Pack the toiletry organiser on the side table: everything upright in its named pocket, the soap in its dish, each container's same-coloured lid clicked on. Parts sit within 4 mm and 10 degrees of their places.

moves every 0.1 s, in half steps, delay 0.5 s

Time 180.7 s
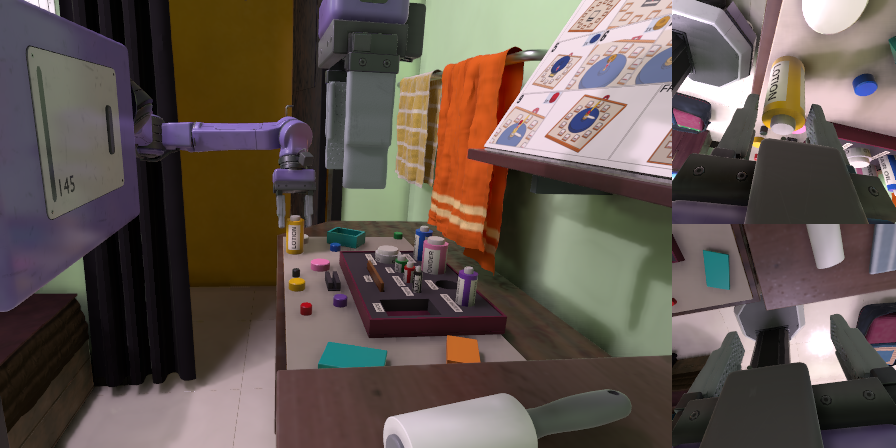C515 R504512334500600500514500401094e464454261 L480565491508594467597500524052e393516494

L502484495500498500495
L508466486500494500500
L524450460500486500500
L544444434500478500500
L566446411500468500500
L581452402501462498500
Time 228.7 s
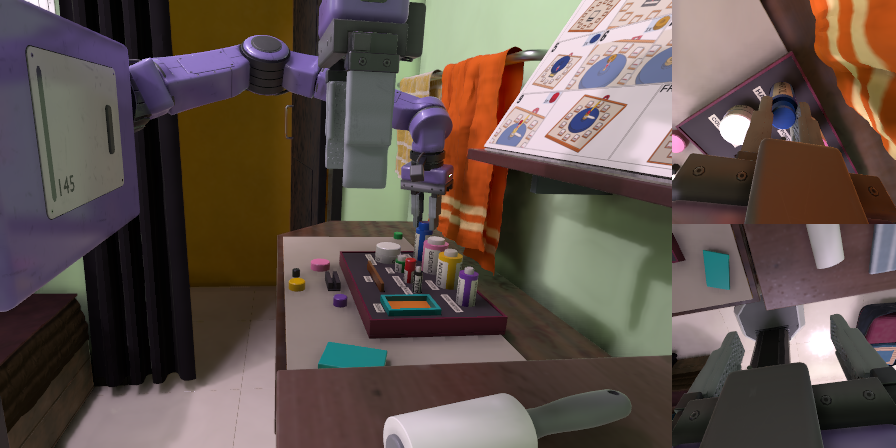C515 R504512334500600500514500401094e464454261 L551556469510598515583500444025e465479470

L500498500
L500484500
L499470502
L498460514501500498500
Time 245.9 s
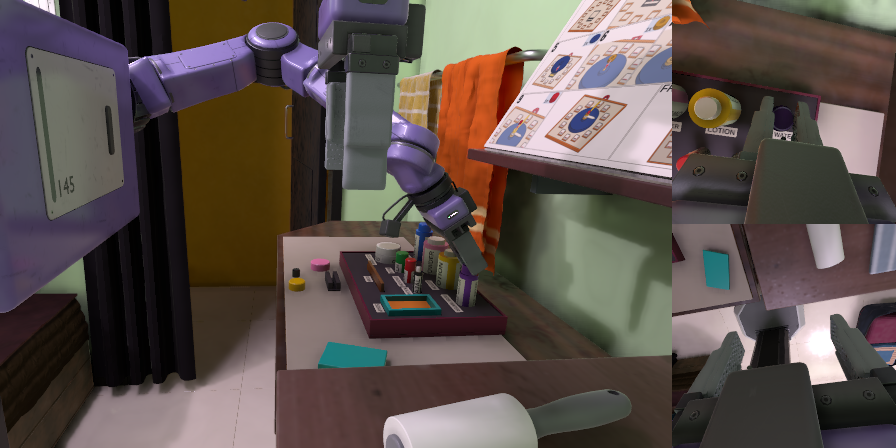C515 R504513334500600500514500401094e464454261 L560558413557582507513499401023e471475458

L500504500
L500508500500500500510
L500508500500500500509
hold
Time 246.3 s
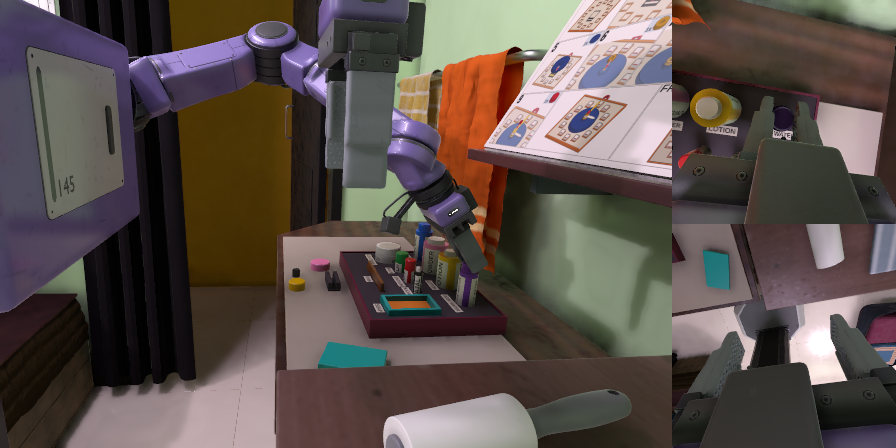C515 R504512334500600500514500401094e464454261 L560557413557582507513499401023e471475458

hold
L499496502
L499484502
L497468503502498501500
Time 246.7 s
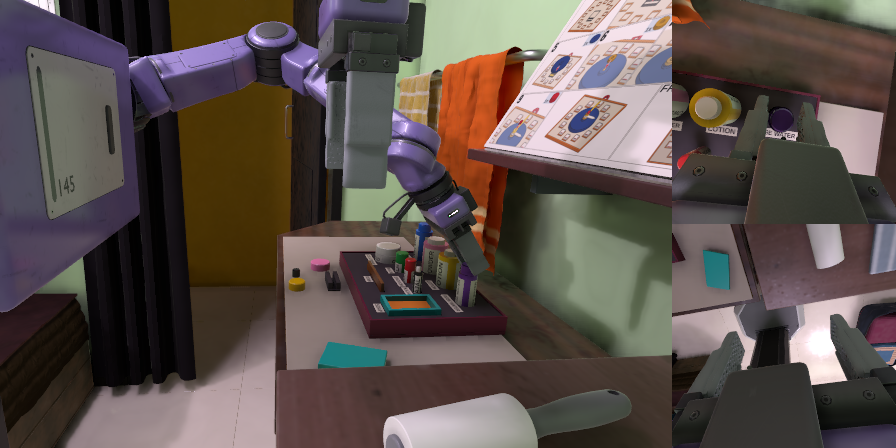C515 R504512334500600500514500401094e464454261 L560558413557582507513499401033e471475458

L486462511501494503500
L470462524499490506503
L446476548498484510500
L424490569498478514506
L407506581496474518500
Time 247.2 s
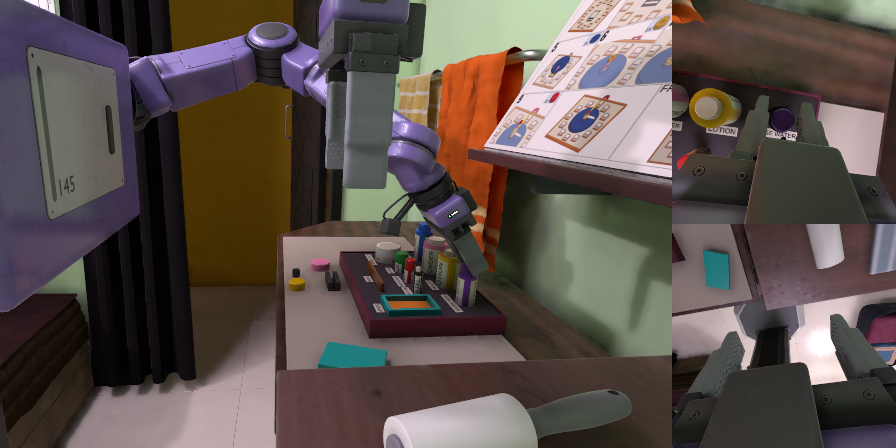C515 R504512334500600500514500401094e464454261 L560558413557582507513499401032e471475458

L400516587496472520508
L398524588493470521500
L396528587493470521503
L396528587493470521500e431514568
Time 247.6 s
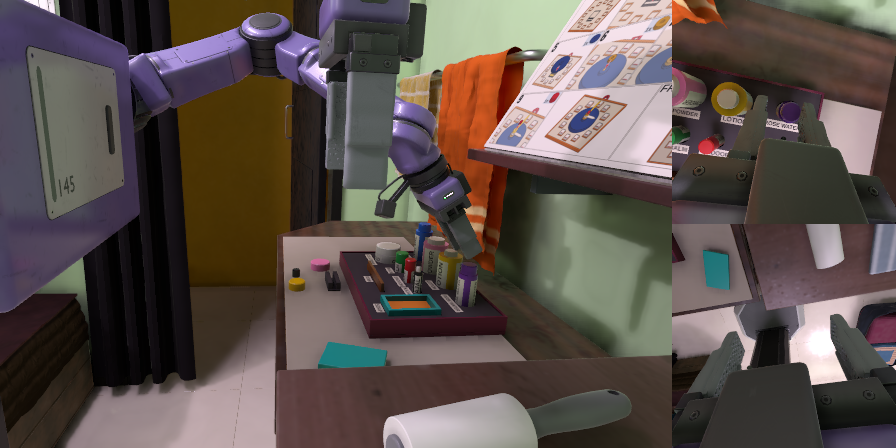C515 R504513334500600500514500401094e464454261 L556551417554584510518500402035e468470461

L397530585491470520500e427518566
L398532586491470520500e423524564
L398536586492470518500
L399538584490472517500
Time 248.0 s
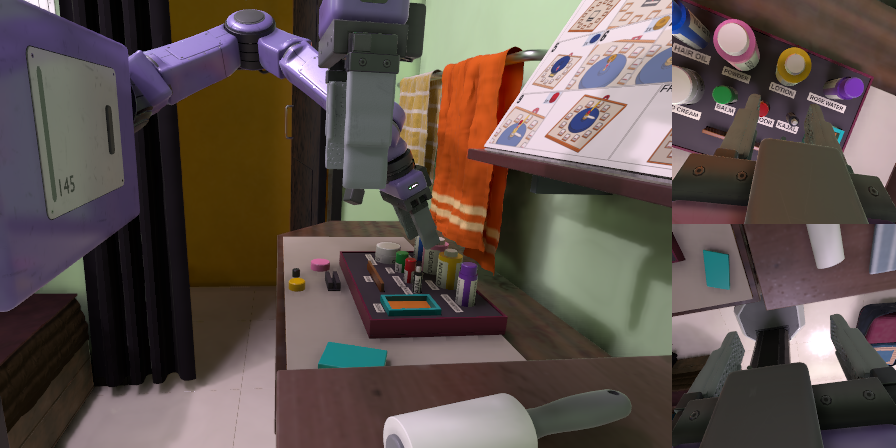C515 R504513334500600500514500401094e464454261 L539553431543589515533500406049e458467471

L400542583490472517500
L405548576488472517500
L413554569491476516500
L436556550493482510500
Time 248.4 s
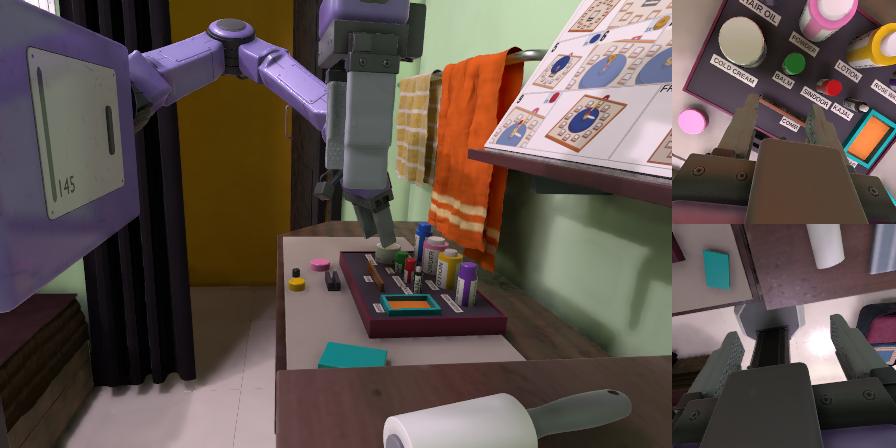C515 R504512334500600500514500401094e464454260 L522558446530594516549499413052e445470483

L460550530497488507500
L483534514498494504500
hold
hold
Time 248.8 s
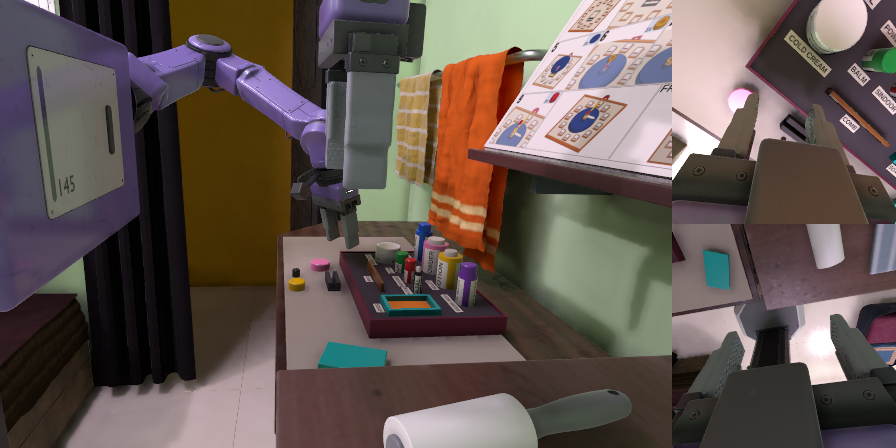C515 R504512334500600500514500401094e464454260 L505565460519597514563499422052e430477492

L497500501
hold
hold
hold
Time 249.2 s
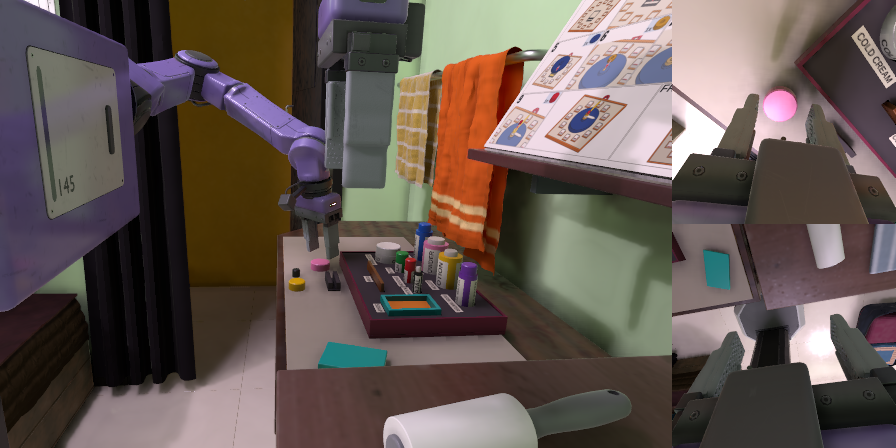C515 R504512334500600500514500401094e464454260 L497572466513598512569500427052e423483496

L500510500
L500518500
L500526500
L500528500
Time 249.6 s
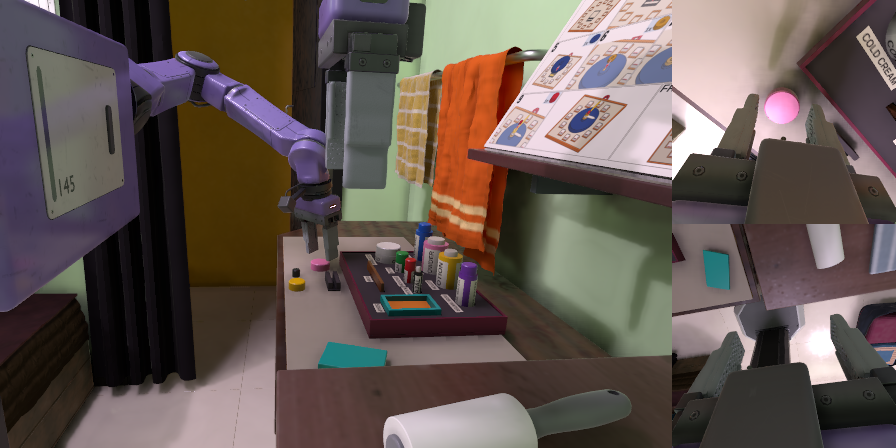C515 R504512334500600500514500401094e464454261 L496573466513598512569500428052e423484496

L500526500
L500520500
hold
hold
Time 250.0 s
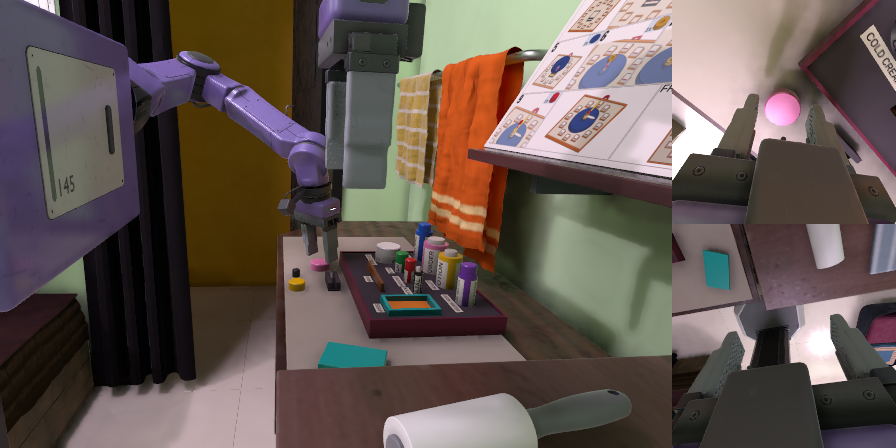C515 R504512334500600500514500401094e464454261 L496575467512598512569500428052e423484496

hold
L500500500500500500460
L500500500500500500460
L500500500500500500460
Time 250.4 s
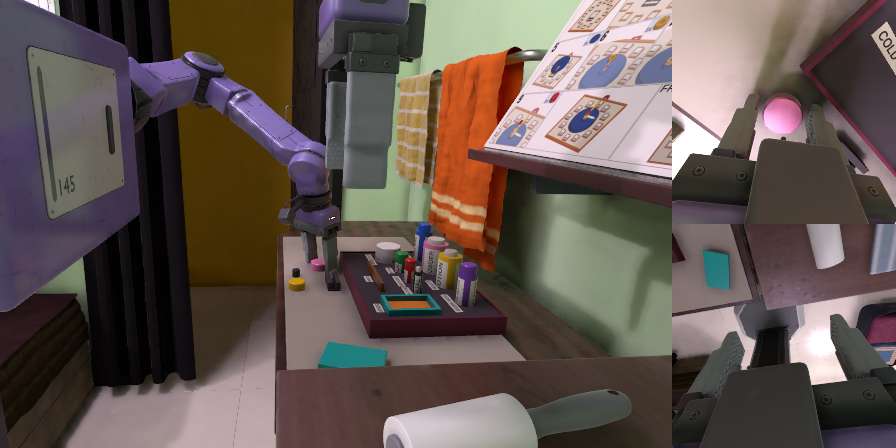C515 R504513334500600500514500401094e464454261 L496580467512598512569500428052e425484495

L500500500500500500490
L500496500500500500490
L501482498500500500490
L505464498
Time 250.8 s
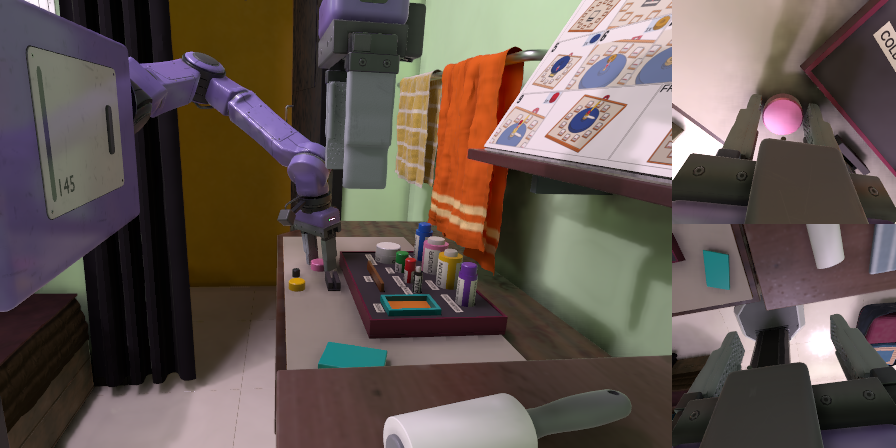C515 R504513334500600500514500401094e464454261 L496580467512598512569500428047e426484495

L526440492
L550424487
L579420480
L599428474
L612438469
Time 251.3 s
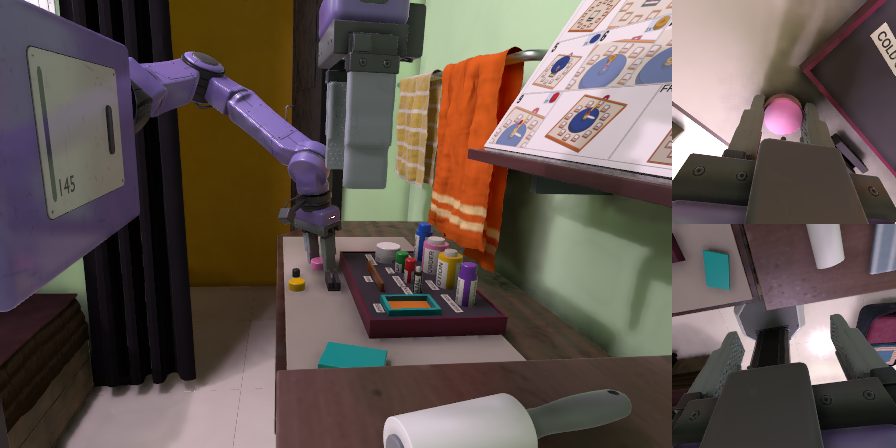C515 R504513334500600500514500401094e464454261 L496579467512598512569500428040e425484495

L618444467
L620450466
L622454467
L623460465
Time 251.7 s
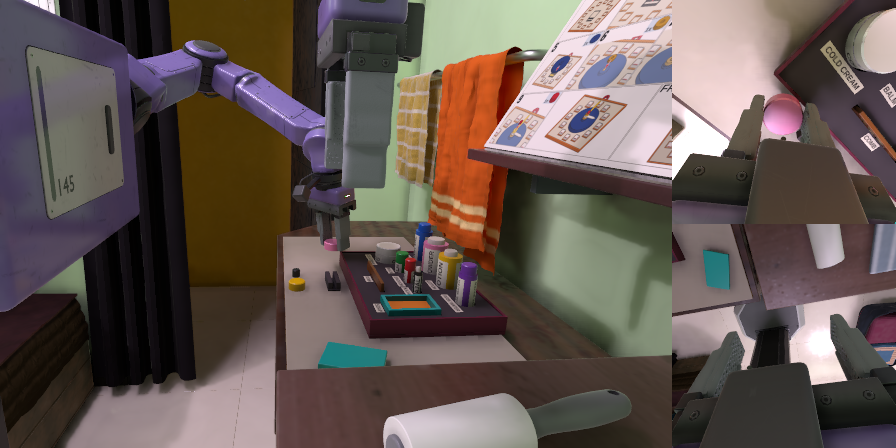C515 R504512334500600500514500401094e464454261 L505566464512598512569500428041e429478493

L622466467
L615478468
L601494475
L572512481
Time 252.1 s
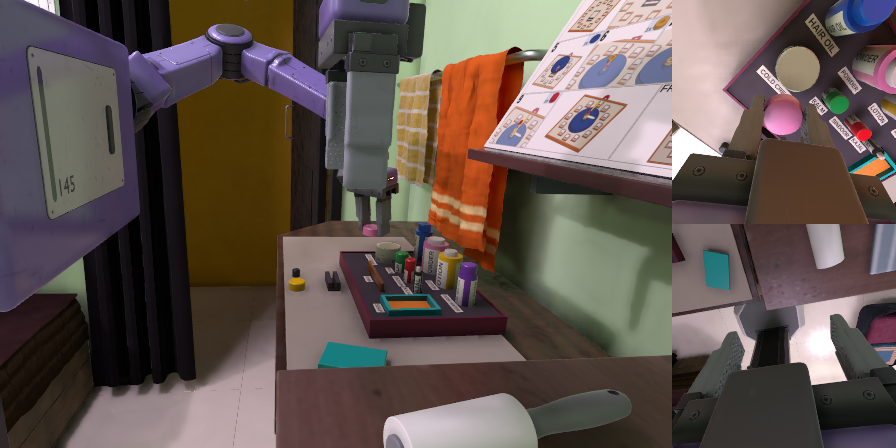C515 R504513334500600500514500401094e464454261 L523558460512599512569501428040e445471484

L543524491
L518522499
L505512502
hold
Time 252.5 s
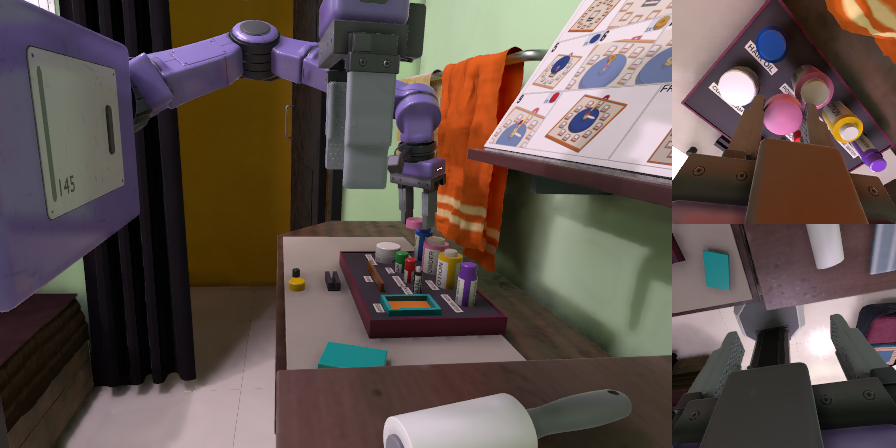C515 R504513334500600500514500401094e464454261 L546551453511599512569501428040e461472471

hold
hold
hold
hold
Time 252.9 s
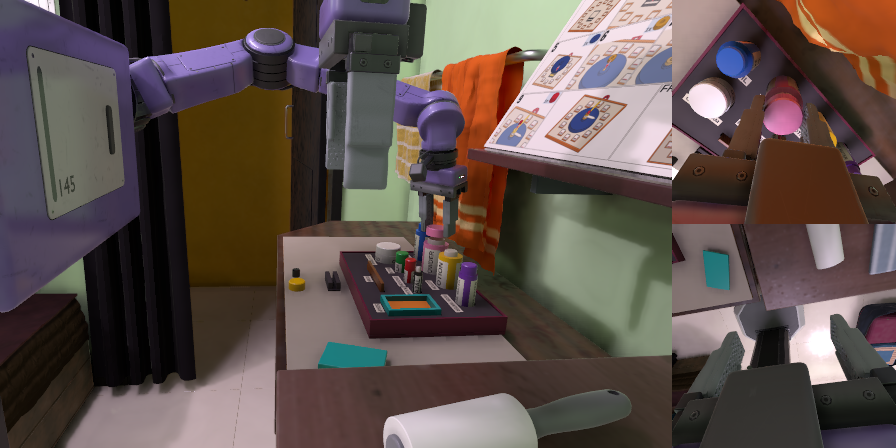C515 R504513334500600500514500401094e464454261 L553555451512599512569500428040e468476464

L501500503
hold
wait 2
L499502497
L498506495
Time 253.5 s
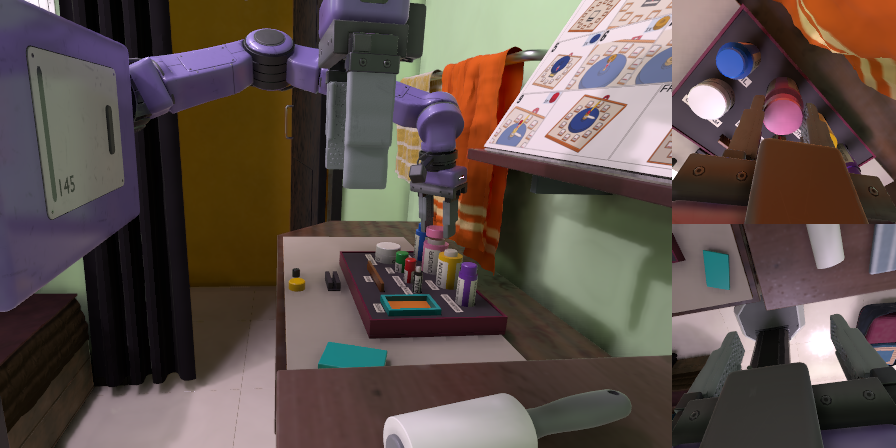C515 R504513334500600500514500401094e464454261 L553555451512598512569500428040e468477464

L498514495
L499520497
L500528500
L501532503
L501536503
L498542504
